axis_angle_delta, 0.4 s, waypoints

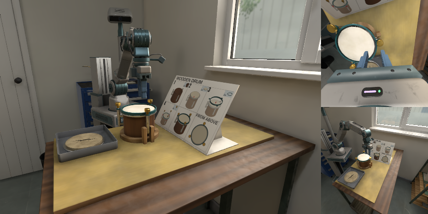R 590 -262 1092, 1 -1 -100, 89 -46 1, 36. Base. Camera 1157 -791 1252, -63 72 -27, 75 66 0

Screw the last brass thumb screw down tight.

position: -3.6 -0.7 1.6; rotation: 0.00 0.01 1.00 48.6
base: 0.0 0.0 0.0
